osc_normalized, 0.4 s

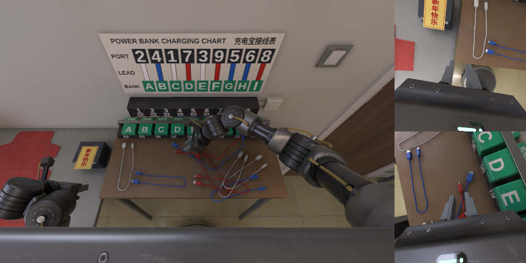R 513 46 69, 6 57 -82, 99 -12 0, 22. L 304 408 153, 39 -3 -92, -8 -100 0, 27. Base. Head 0 56. Camera 121 -1 771, 56 0 -83, 0 -100 0

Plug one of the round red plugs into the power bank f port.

[0.011, 0.089, -0.157, 0.132, -0.021, 0.003, 0.61, 0.000, 0.000, 0.000, 0.000, 0.000, 0.000, 0.51, 0.000, 0.000, 0.000, 0.000, 0.000]
